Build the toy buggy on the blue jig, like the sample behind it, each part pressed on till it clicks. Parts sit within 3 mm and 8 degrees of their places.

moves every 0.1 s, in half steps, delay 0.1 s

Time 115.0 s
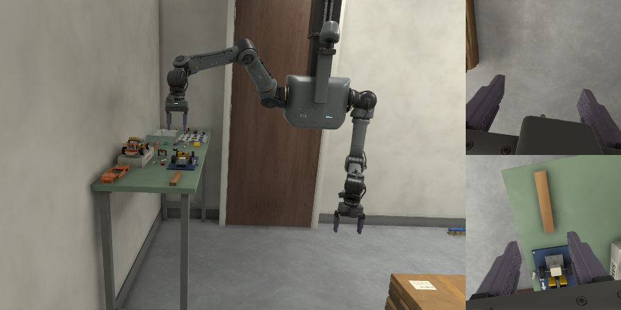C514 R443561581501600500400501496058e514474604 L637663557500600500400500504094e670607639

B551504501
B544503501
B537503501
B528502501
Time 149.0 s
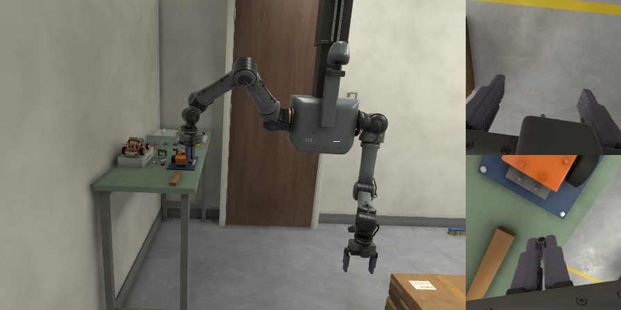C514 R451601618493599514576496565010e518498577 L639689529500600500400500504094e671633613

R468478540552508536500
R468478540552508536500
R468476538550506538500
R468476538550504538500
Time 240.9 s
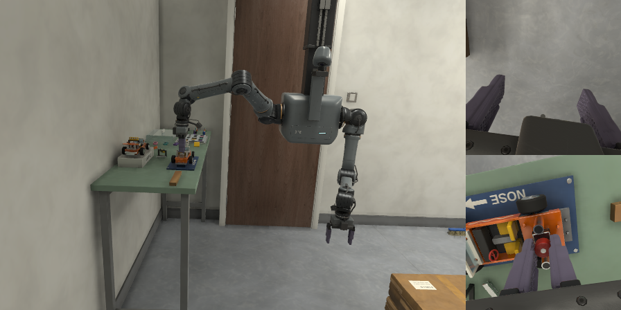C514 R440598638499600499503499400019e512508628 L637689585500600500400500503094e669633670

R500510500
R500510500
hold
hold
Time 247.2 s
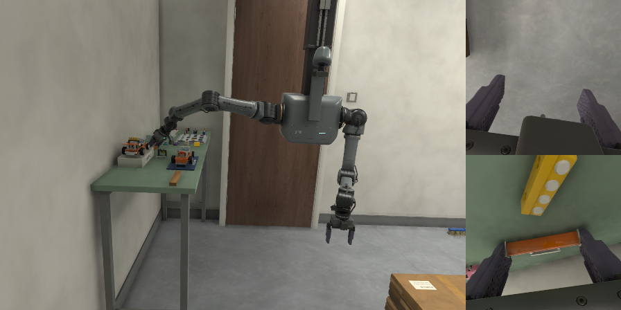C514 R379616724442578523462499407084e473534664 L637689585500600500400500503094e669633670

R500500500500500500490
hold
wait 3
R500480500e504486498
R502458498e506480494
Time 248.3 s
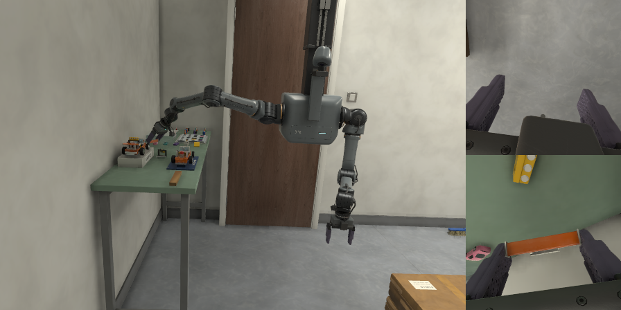C514 R383601718445582517457490410084e477524660 L637689585500600500400500503094e669633670

R562460411455520484500
R566472405453522480500e532432500
R567480401451524478500e532434506
R569484399451526476500e530442509
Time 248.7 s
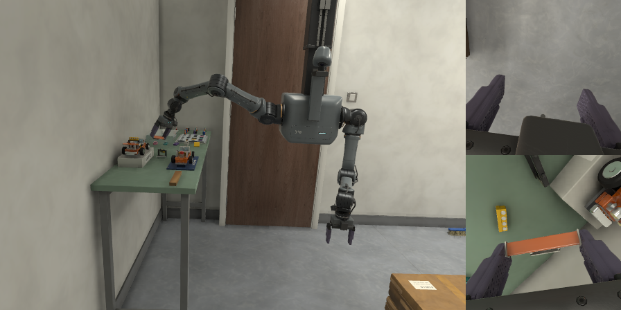C514 R396593697457590495440468426084e484509659 L637689585500600500400500503094e669633670

R569486399455526472500e529448513
R569486399455526470500e527450517
R569486399457526470500e525454519
R571486398456524468500
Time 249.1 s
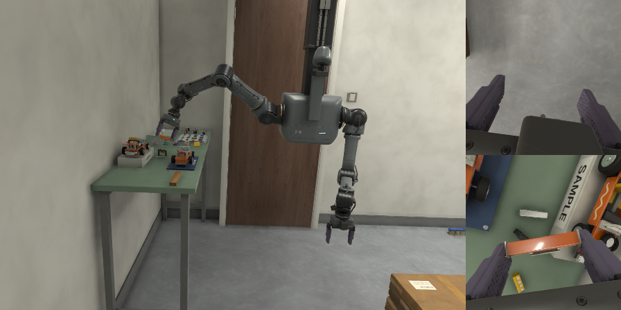C514 R411590675472592471420461453084e491498661 L637688585500600500400500503094e669632670

R571484396458524466500
R569482397460524464500
R569486399462524462500
R567492403464522460500
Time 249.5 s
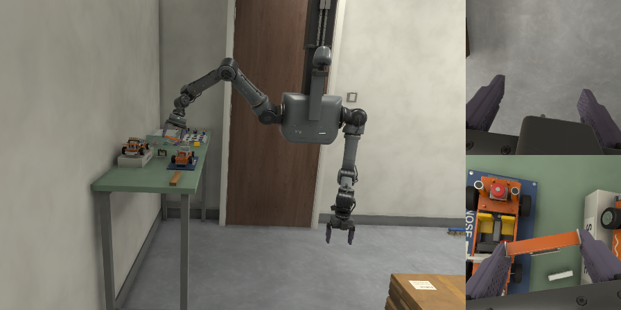C514 R427586652488584447405474481084e495491666 L637689585500600500400500503094e669632670

R564504411466520462500e498492532
R554516421472516465500e489500529
R539530442481510475500
R524542465487506485500
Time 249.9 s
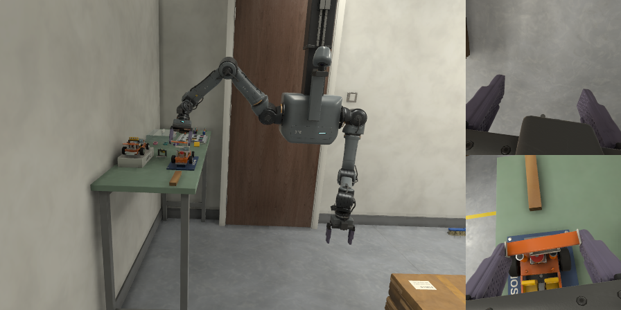C514 R438590635501572431400497496084e493491671 L637688585500600500400500503094e669632670

R511544485
R504536498e483524489
R500520500500500500500e491516486
hold
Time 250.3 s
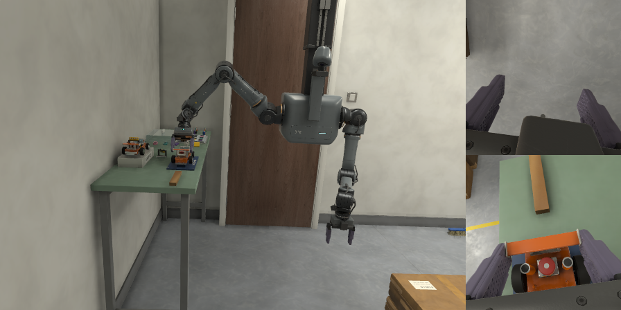C514 R440597633502570429400500497084e489496669 L637689585500600500400500503094e669633670

hold
hold
R500504502500502500500
R500508502
R500510502
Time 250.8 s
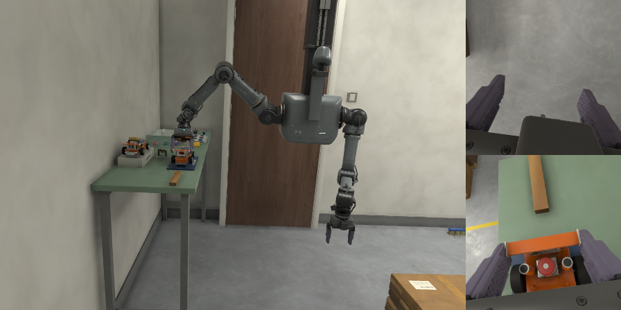C514 R440598633501570429400500498084e489496669 L637689585500600500400500503094e669633670

R500512502
R500512500
R500510500
hold
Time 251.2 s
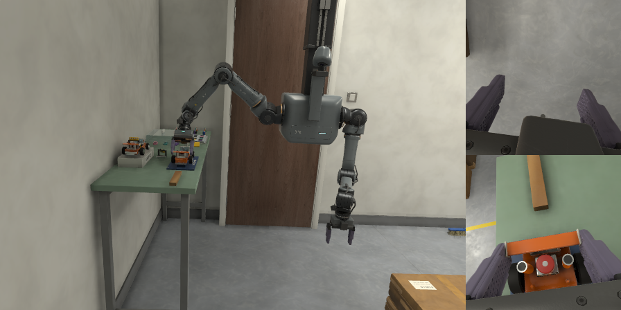C514 R440600633501570429400500498084e488498669 L637689585500600500400500503094e669633670

hold
R500510500504502498500
R502516502506502498500
R502522502
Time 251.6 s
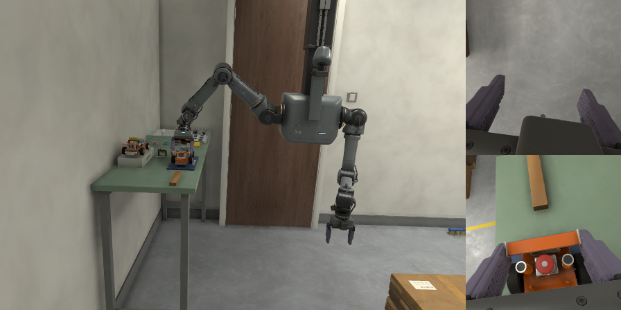C514 R440600633502571429400501498084e488498669 L637689585500600500400500503094e669632670

R504526502506502500500
R504526502506502498500
R504528502
hold
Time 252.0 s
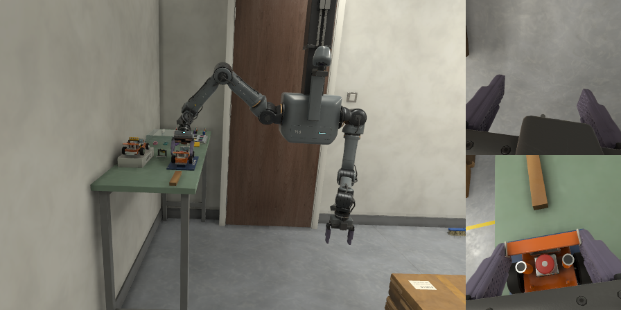C514 R440600633501571429400500498084e488498668 L636689585500600500400500503094e669632670

hold
R502520502504502498500
R502512502502500498500
R500506500500500498500
R500502500500500500510
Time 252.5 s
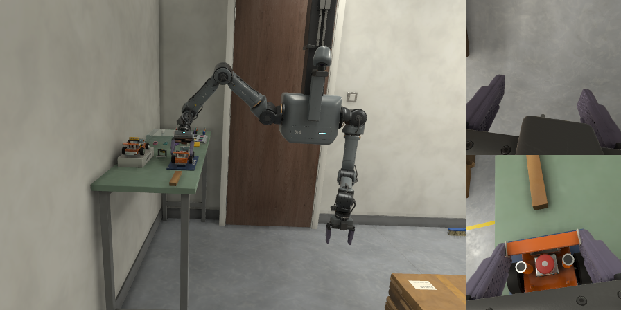C514 R440600633501571429400500498084e488498669 L637689585500600500400500503094e669633670

R500500500500500500506
hold
hold
hold
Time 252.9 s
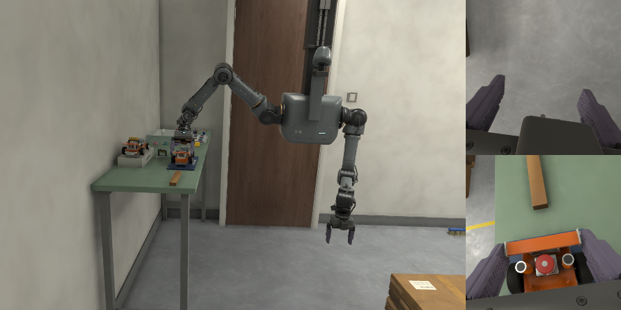C514 R440600633501571429400500498090e488498669 L637688585500600500400500503094e669633670

hold
R500496502
R499478518
R496460536502498502500
R479450555511486512500
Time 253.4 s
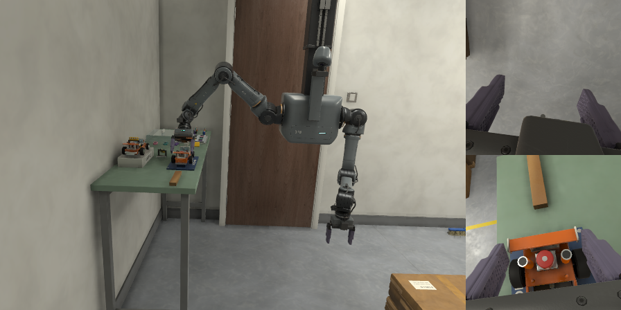C514 R440596637501571430400500498090e490496670 L637688585500600500400500503094e669633670

R461452570521474523460
R447466575529464531460
R441484575536456532460
R440494577537452530500e486514503
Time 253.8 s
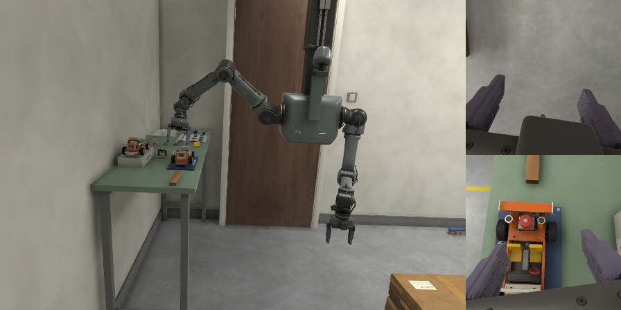C514 R429588653501585447406482470079e490496668 L637688585500600500400500503094e669633670

R438498577537450526460e483514515
R438498577535448524460
R440498579537448520466
R441500575537448516500e470536507
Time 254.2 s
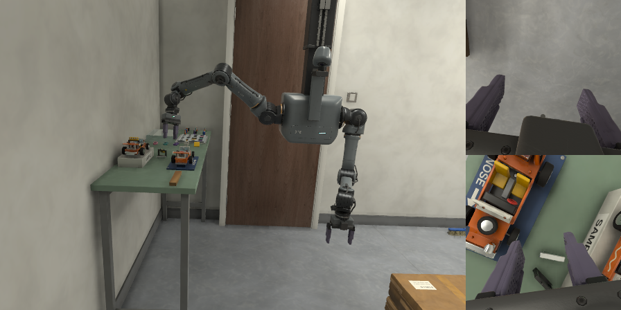C514 R416587671501596474430482431050e485501670 L637689585500600500400500503094e669633670

R443506571535450512500e473532517
R449518564530456507500
R459530554524464505500
R476542533516478503500
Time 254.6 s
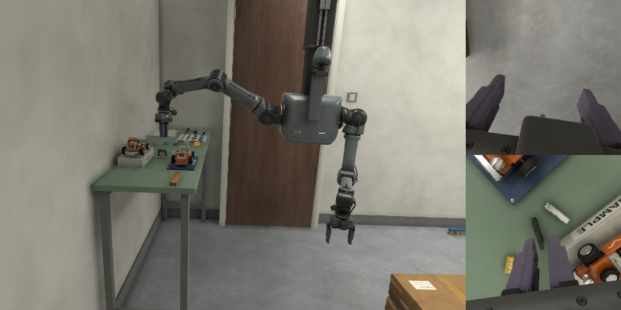C514 R405591685500600497459497409017e479510673 L637689585500600500400500503094e669633670

R490542510506490502500
R498528500
hold
hold
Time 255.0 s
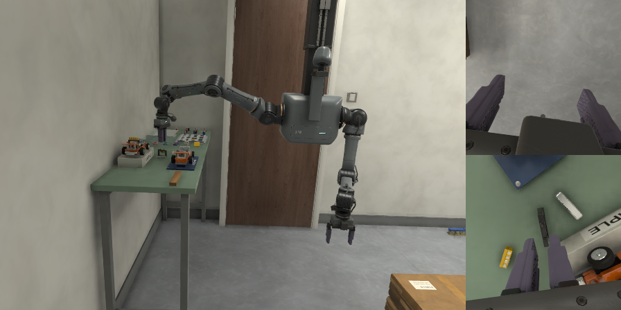C514 R403597687500600500464500407017e477514671 L637688585500600500400500503094e669633670

hold
R500516500
R500532500502502500500
R502540500
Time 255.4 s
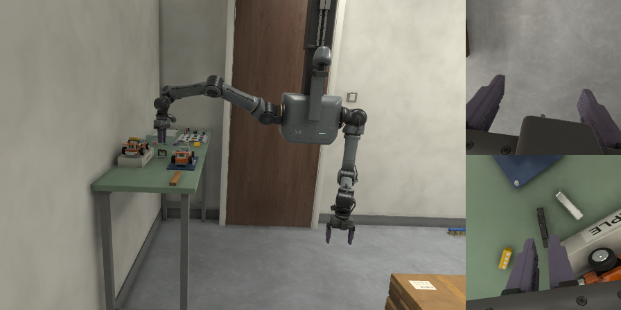C514 R403600687500600500463500407017e476516670 L637689585500600500400500503094e669633670

R502540500
R500536500
R500528500
R500522500
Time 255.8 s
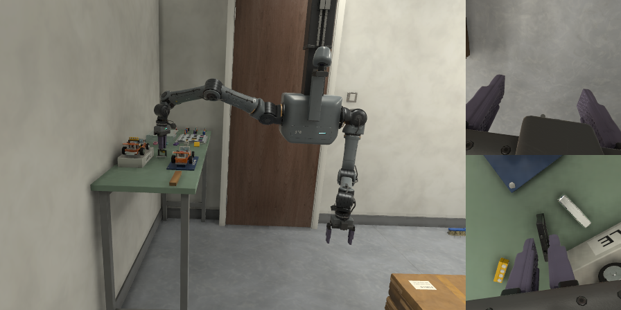C514 R403608687500600500463500407017e475520669 L637689585500600500400500503094e669633670

R500516500
R500510500
hold
hold
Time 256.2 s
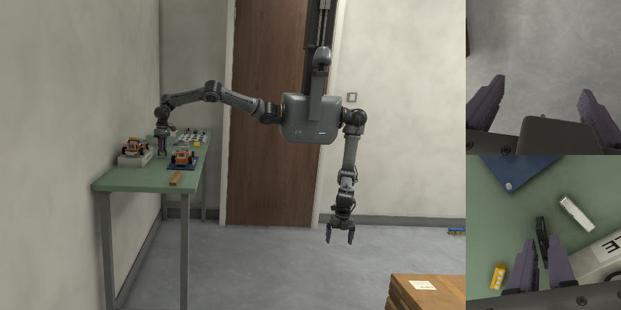C514 R403611687500600500463500407017e475521668 L637689585500600500400500503094e669633670

R500498500500500500483
hold
hold
hold
hold
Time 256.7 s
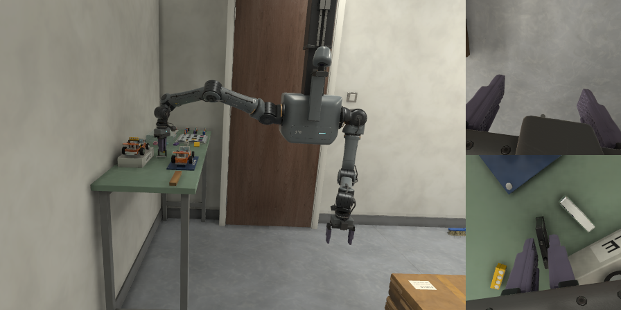C514 R403610687500600500463500407008e475521668 L637689585500600500400500503094e669633670

hold
hold
hold
R500478500
R500454498
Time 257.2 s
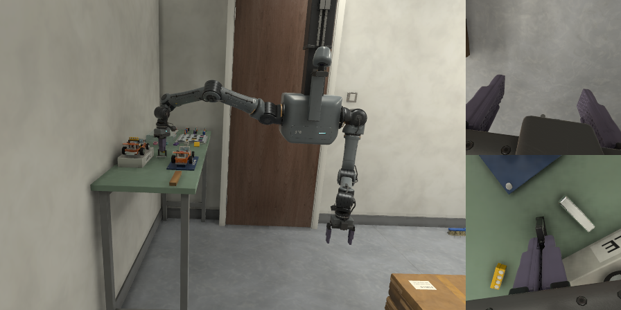C514 R404609687500600500463500407006e475520668 L637689585500600500400500503094e669633670

R506432490500498500500
R517420479500494500500
R540424454500488498500e546434466
R561436431500482498500e561432443
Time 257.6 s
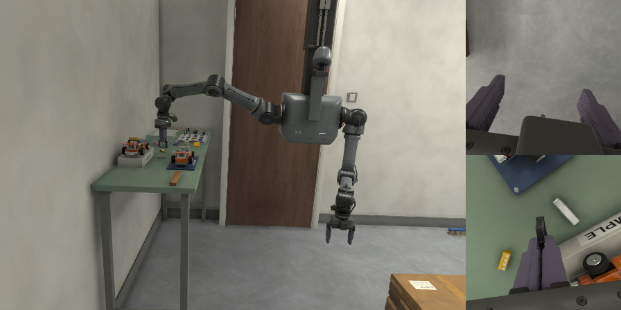C514 R408592681500600500467500406006e481510665 L637689585500600500400500503094e669633670

R572452416500478500500e568450421
R578470410500476500500e574460422
R580476410500476498500e579462434
R578476412500476498500e577472438
